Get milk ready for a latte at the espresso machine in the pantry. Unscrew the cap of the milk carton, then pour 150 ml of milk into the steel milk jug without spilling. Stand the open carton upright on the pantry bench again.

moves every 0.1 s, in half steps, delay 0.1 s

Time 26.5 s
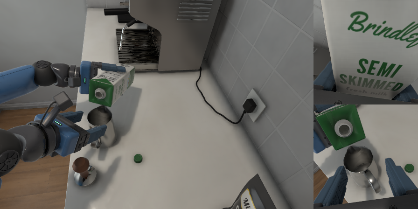C548 R467607327538558572588502452074e421593211 L483611373597517515490593463071e373584306

R466494506504492495500
R482496503
hold
hold
hold
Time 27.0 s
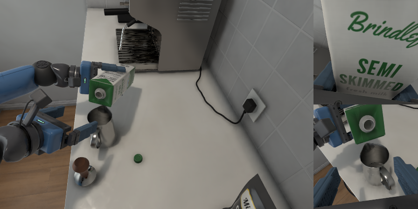C548 R459606329536554576591500458094e419593209 L483611373597517515490593463071e373584306

hold
hold
L498496501508498497500
L501494504515498496500
L501490504519500495500
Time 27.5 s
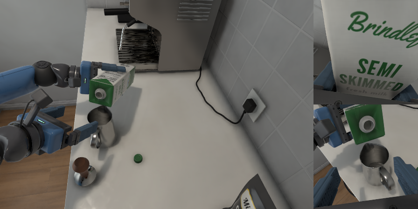C548 R460606329536554576591500458094e419593209 L483610373597516516491593465071e373584306

L501486504524500494500
L501488504525498496500
L501486502524500494500
L500486500522500496500
L498486501519500495500
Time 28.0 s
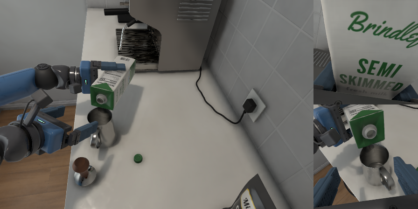C548 R460606329536554576591500458094e419593209 L484608375598507519496599488071e374584306

L500488500516500495500
L500488500515500496500
L500488497512500499500
L498488497509500498500
L498488497506500498500
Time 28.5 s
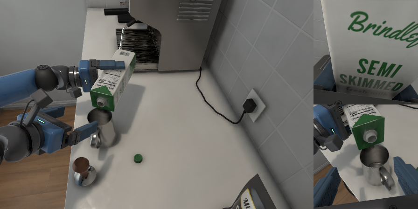C548 R460606329536554576591500458094e419593209 L484605375598501520498600501071e374584306

L499490498506500498500
L500492500
L500494500502500499500
L499494498502500499500
hold
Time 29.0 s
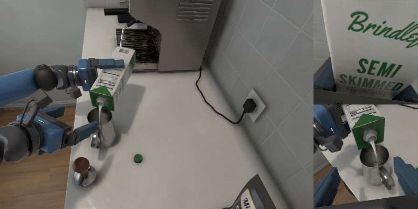C548 R459606329536554576591500458094e419593209 L484603375598499520500600506071e374584306

hold
hold
hold
hold
hold
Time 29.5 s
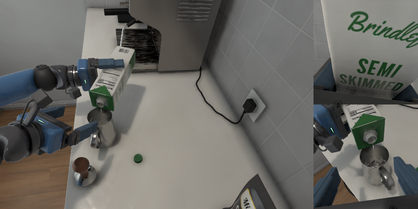C548 R460606329536554576591500458094e419593209 L484603375598499520500600506071e374584306

hold
hold
hold
hold
hold
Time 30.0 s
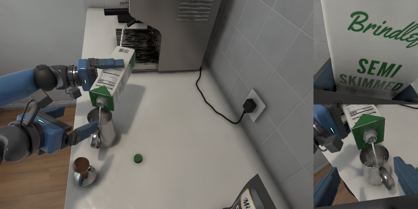C548 R460606329536554576591500458094e419593209 L484603375598499520500600506071e374584306

hold
hold
hold
hold
hold
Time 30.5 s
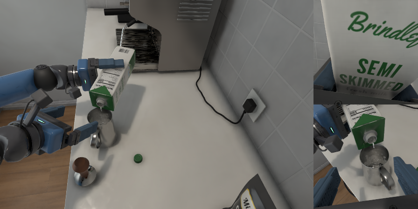C548 R460606329536554576591500458094e419593209 L484603375598499520500600506071e374584306

hold
hold
hold
L500494500503500500500
L500494497504500499500
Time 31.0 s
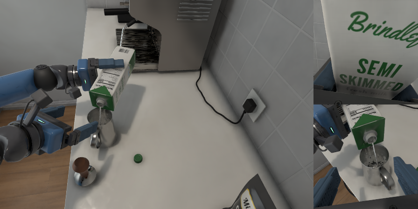C548 R460606329536554576591500458094e419593209 L484603375598499520500600506071e374584306

L500494497
L499496498
hold
hold
hold
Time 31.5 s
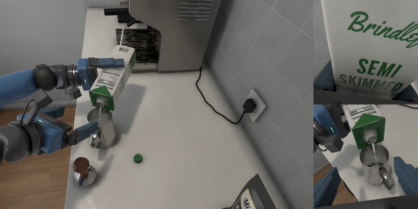C548 R460606329536554576591500458094e419593209 L484602374598498520500600508071e374584306

L499498498500500500500
hold
hold
hold
hold
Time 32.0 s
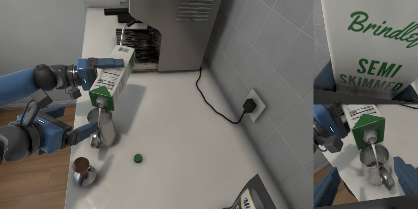C548 R460606329536554576591500458094e419593209 L484602374598498520500600509071e373584306

hold
L500496500502500499500
L500494497504500499500
L500492497504500499500
L499492498504500499500
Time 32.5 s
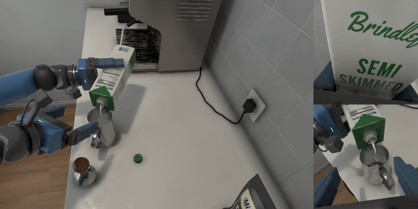C548 R460606329536554576591500458094e419593209 L484602374598497520501599511071e373584305

hold
hold
hold
hold
hold
